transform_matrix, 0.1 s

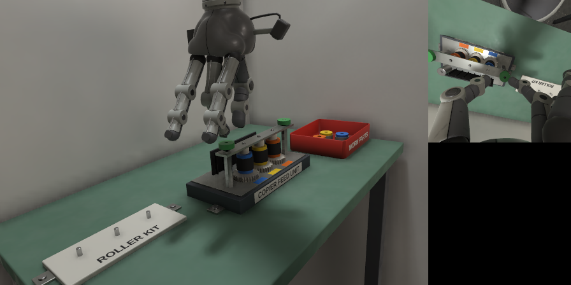R 603 -6 149, 0 0 -100, -43 90 0, 36, tips 0 -31 176, 30 124 157, 0 29 178, -30 124 157. Camera 180 319 276, 79 -54 -30, -58 -81 -9
matrix: -0.902 -0.432 -0.002 0.603 -0.432 0.902 -0.004 -0.006 0.003 -0.003 -1.000 0.149; gripper: 0.036; thumb: 0.000 -0.031 0.176; index: 0.030 0.124 0.157; middle: 0.000 0.029 0.178; ring: -0.030 0.124 0.157

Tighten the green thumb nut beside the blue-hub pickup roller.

matrix: -0.668 -0.744 0.000 0.600 -0.744 0.668 -0.005 0.005 0.003 -0.003 -1.000 0.141; gripper: 0.037; thumb: 0.000 -0.032 0.176; index: 0.030 0.125 0.157; middle: 0.000 0.028 0.178; ring: -0.030 0.125 0.157
